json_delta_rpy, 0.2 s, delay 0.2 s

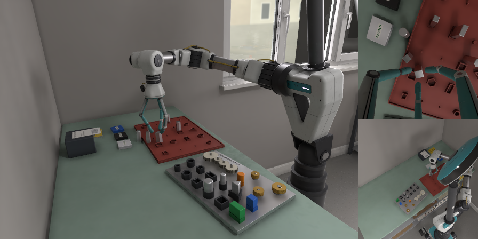R 615 -240 911, 0 0 -100, -100 8 0, 36, tips 0 -24 200, 21 12 200, -21 12 199. Base. Camera 806 703 1301, -28 -90 -34, -95 31 -5

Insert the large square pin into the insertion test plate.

{"arm": {"position": {"x": 0.1, "y": 0.1, "z": -0.6}}}
